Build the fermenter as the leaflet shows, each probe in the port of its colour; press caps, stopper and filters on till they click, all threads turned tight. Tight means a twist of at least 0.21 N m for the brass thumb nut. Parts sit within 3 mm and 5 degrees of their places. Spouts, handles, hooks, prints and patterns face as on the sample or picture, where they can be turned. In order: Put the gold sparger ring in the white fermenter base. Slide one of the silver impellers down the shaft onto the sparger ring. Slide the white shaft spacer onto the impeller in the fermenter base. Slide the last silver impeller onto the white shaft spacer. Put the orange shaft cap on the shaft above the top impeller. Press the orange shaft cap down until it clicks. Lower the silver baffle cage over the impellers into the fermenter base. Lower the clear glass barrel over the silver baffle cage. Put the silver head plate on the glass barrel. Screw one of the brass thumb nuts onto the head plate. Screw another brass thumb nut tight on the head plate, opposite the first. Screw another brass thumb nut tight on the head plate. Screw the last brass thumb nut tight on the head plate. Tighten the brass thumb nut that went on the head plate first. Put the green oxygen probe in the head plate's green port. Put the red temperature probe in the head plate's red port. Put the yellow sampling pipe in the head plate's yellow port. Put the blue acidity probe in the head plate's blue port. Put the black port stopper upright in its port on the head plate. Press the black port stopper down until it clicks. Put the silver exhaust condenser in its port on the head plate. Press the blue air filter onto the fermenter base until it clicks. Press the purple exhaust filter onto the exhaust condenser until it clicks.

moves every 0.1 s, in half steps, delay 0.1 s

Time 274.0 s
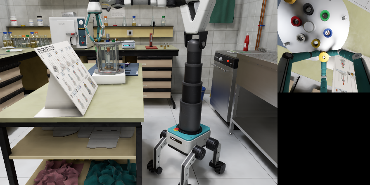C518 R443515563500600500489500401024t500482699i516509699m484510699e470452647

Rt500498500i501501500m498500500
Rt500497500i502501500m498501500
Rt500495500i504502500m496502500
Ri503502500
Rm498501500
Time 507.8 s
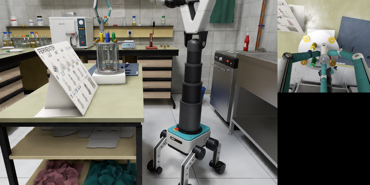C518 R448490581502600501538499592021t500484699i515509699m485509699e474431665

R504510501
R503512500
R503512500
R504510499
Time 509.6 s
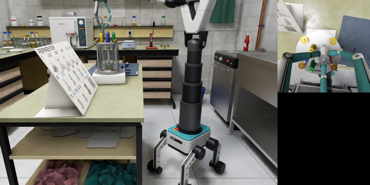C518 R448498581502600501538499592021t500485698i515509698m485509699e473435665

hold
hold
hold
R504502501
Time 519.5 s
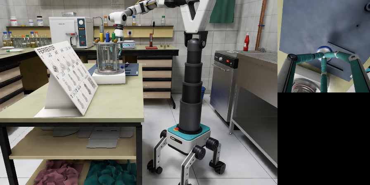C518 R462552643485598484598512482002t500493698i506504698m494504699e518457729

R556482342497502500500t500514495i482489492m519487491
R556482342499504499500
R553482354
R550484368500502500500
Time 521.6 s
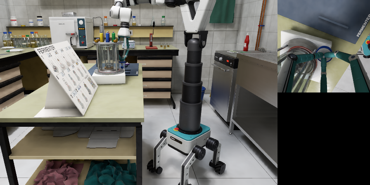C518 R476550600489599487598508480002t500493699i506504698m493504699e482447692

R503508500
R503510500m520488490
R503508500
R504506501
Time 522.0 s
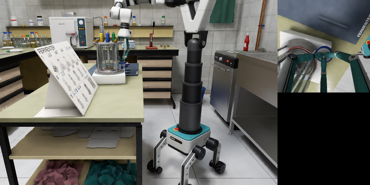C518 R476552600489599487598508480002t500493699i506504698m493504699e482447692

hold
hold
hold
hold
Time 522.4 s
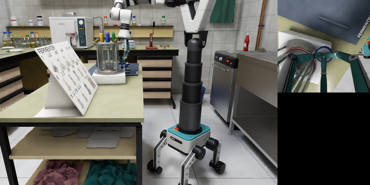C518 R476553600489599487598508480002t500493699i506504698m493504699e481447691

hold
hold
R504498501
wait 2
R504504501t500516494i480487490m522487489
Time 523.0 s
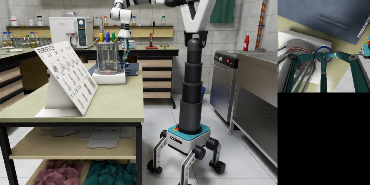C518 R477553600489598487598508480002t500493699i506504698m493504699e482447692

R503510500i479487489m523487488
R503518500
R503522503t500517493i480487490
R503528503
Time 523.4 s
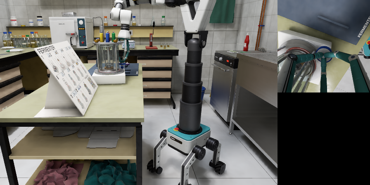C518 R477553600489598486598508480002t500493699i506503697m493504698e481448691

R503532503t500518493i480488491m523487489
R503532503
hold
hold
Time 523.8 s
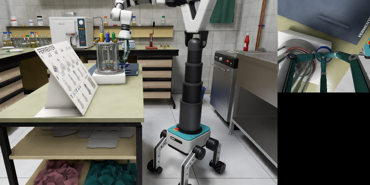C518 R477554600488598486598509480002t500492698i506503697m493503698e481448691

R501524504
R501516504
R501508504
R501502504
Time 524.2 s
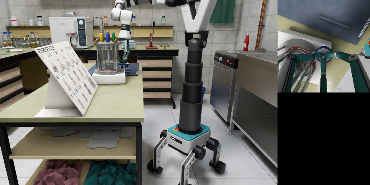C518 R477554600488598486598509480001t500492698i505503697m493503698e481448691

hold
R503500503
hold
hold
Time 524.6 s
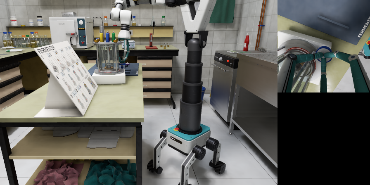C518 R477553600489598486598508481002t500493698i505504697m493504698e482448692

Rt500515495i484490493m520489491
Rt500511497i489493496m515492494
R503498503t500508498i492495498m511494496
R503496503t500506498i495496498m508495497
R503492503t500505499i497497499m507496498
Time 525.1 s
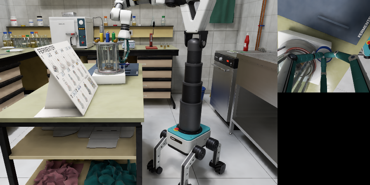C518 R476553600489598486598508480003t500492699i506504698m492504699e482448692

R503490503t500503499i498498499m506497498
Ri499499499m505498498
R504492501t500502499i500499500m505498498
Rm504498498
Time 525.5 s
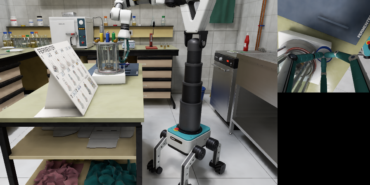C518 R476553600489599487598508480005t500492699i507504698m491505700e482448692

Rt500501500
Ri501500500
hold
Rt500501499m502499499
Ri499500500m499500500
Rt500499500i500501500m499501500
Rt500498500i501501500m498501500
Rt500497500i503501500m498501500
Rt500496500i504502500m497502500
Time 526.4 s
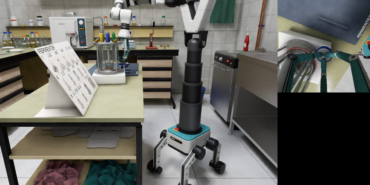C518 R477552600489599487598508480008t500490699i508505698m489506700e482448692

Rt500496500i504502501
Ri503502501
Rt500498500
Ri501501500
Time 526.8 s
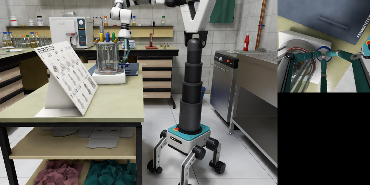C518 R477552600489599487598508480017t500485699i512507699m486508700e482448692

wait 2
R504484501t500499500i501501500
R504474507
R505468532501500499500
R507476565503500497500i501500500
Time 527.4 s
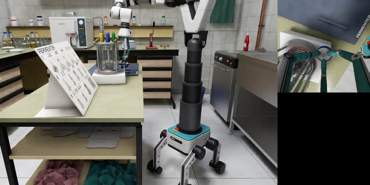C518 R477550601489598487598508480019t500484699i514508699m486508700e482447693

R506488606504498496500
R508498636506496497500
R508506655507496496500e622536638
R508510661507496496500e639544632
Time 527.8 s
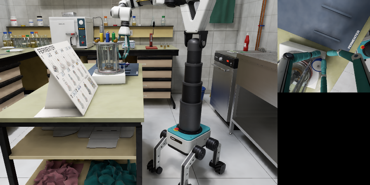C518 R477548618491599489598507482020t500484699i514508699m486508700e492449707

R508512661507496496500e649546622
R509512660507496496500e653548604
R511514661507496496500
R508516661508496494500
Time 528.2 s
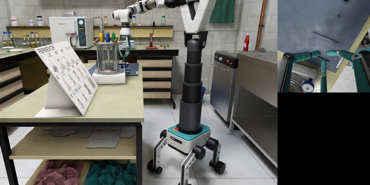C518 R478550644494599492599505484020t500484699i514508699m486508700e515456727

R508518661507496496500
R507518663510496496500e627510545
R507520663508496497500e618508534
R507520660507496496500e604504525
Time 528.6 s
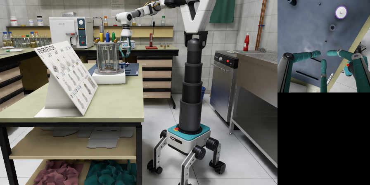C518 R480554671497600495599502487020t500484699i514508699m486508700e538460738

R506524648507496496500e585498519
R506524631e562494510
R504524599506498497500e538494507
R504520565e520498503
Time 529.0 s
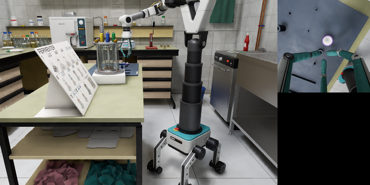C518 R481558695499600498599500489020t500484699i514508699m486508700e554460741

R503514531e506504500
R502506513
hold
hold
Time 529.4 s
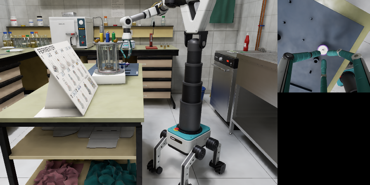C518 R481560702500600499599500489020t500484699i514508699m486508700e557460742

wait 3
R500498494
hold
hold
R499498496
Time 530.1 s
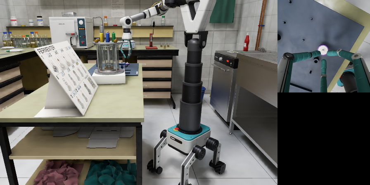C518 R481560701500600499599500489020t500484699i514508699m486508700e557460742

hold
R500498497
hold
R501500499
R501510499
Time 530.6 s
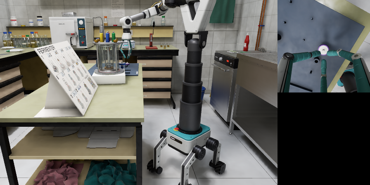C518 R481560701500600499599500489020t500484699i514508699m486508700e556460742

R500524497500498500500
R499542496
R499554496e479514496
R500550497501498501500e482514496
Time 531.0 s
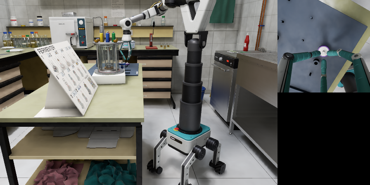C518 R481565701500600499599500489020t500484699i514508699m486508700e555460741

R501538499e487516496
R503520497
R503508497500500500500
hold
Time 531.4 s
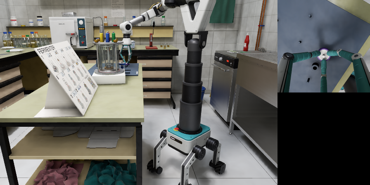C518 R481571701500600500600500490019t500484699i514508699m487508700e553462741

R501502499m499500500
hold
Rt500502500i498499500m502498500
Rt500504500i496498500m504498500
hold
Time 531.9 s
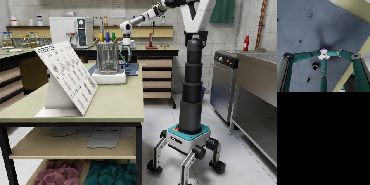C518 R481571701500600500600500490017t500485699i513508699m487507699e553462741

Rt500504500i497498500m504498500
Rt500504500i497498500m503498500
Ri497498501m503498501
Rt500504501i497498501m503498501
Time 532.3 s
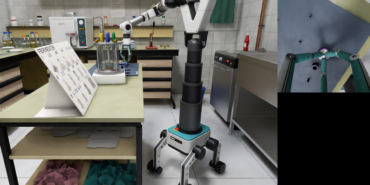C518 R481571701500600500600500490007t500490699i509505699m492505699e553462741

Rt500499500i496498500m503498500
Ri495497500m500499500
Rt500505498i495498498m505497498
Rt500513496i489494495m513493495
Rt500518494i482490492m520489491
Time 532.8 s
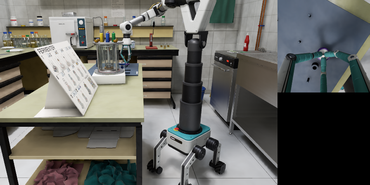C518 R481571701500600500600500490005t500490699i508504700m493504700e553462741

Rt500518493i480488491m521488490
hold
hold
R498490490
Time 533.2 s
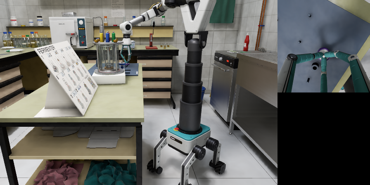C518 R481571701500600500600500490002t500492699i507504699m494504699e552462741

R497476477
R488452449
R483430422e457492492
R475412397e438494487
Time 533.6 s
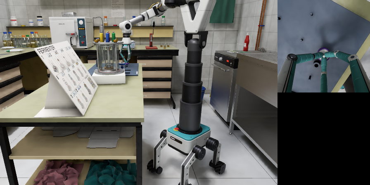C518 R480569698500600500600500490002t500493699i507504699m495504699e551461741

R471402380501502499500e421494481
R467396370e403494473
R467394368
R467396365503500500500
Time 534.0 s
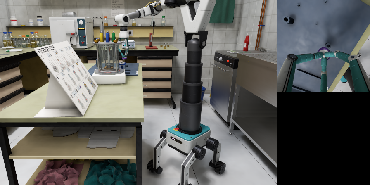C518 R475554681500600500599500489002t500493699i507504699m495504699e540460738

R468396366
R467396365
R467398365501502499500
R468398366
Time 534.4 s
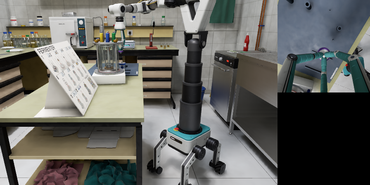C518 R469537659500600501599500489002t500493699i507504699m495504699e520456731

R468398366
R468398366
R470398365
R470398365501500501500e409446392
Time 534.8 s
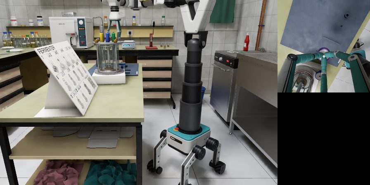C518 R463521638501600502599500488002t500493699i507504699m495504699e501450717

R468398366t500516494i480488490m520486490
R468396366501502501500
R468396366
R470398365500502500500
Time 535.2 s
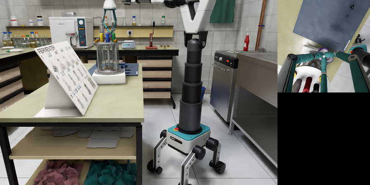C518 R457505616500600503599500488002t500492699i507504699m494504699e486440697

R471402366
R471410372
R474422383501500501500e476450382
R480446408
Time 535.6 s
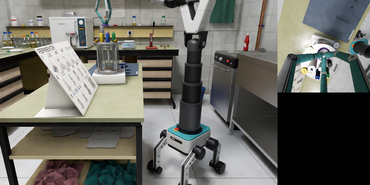C518 R452489594501600503599499487002t500492699i507504699m494504699e477431676

R489470437
R495488468
R498496487
hold
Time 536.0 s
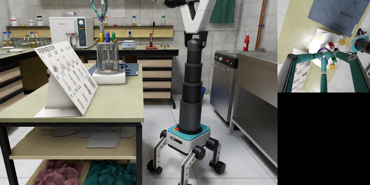C518 R448483582501600504599500487002t500492699i507504699m494504699e475426662

hold
hold
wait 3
R506498503
hold
